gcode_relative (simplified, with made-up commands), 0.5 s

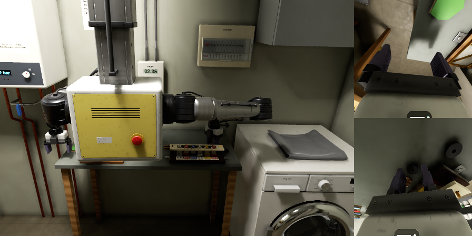R 418 -452 39, 0 0 -100, -77 -63 0, 37. L 327 395 55, 0 0 -100, 0 -100 0, 94. Base. Camera -829 -147 698, 93 -7 -37, -6 -100 2

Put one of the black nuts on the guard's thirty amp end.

T1 G91 G1 X-0.6 Y1.2 Z-13.1
